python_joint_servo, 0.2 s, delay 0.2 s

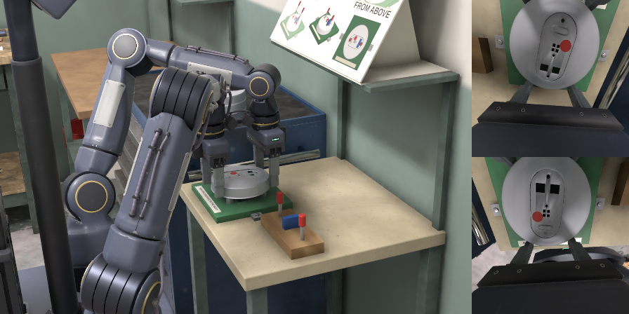R joints -48 39 12 84 -18 76 63, 332 131 48, 0 0 -100, 4 -100 0, 71. L joints 3 26 31 89 -32 79 -142, 464 135 48, 1 0 -100, -4 100 0, 71. Torso joints 375. Base. Camera -62 -1206 684, 30 88 -38, 94 -34 -4
right.servo_j([-0.831, 0.680, 0.205, 1.461, -0.322, 1.333, 1.101])
right.gripper.move(0.071)
left.servo_j([0.055, 0.459, 0.546, 1.553, -0.560, 1.382, -2.484])
left.gripper.move(0.071)
torso.move(0.375)
base.move(0.000, 0.000, 0.000)

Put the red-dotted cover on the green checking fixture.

right.servo_j([-0.825, 0.696, 0.197, 1.497, -0.336, 1.276, 1.102])
right.gripper.move(0.070)
left.servo_j([0.064, 0.475, 0.537, 1.591, -0.569, 1.338, -2.469])
left.gripper.move(0.070)
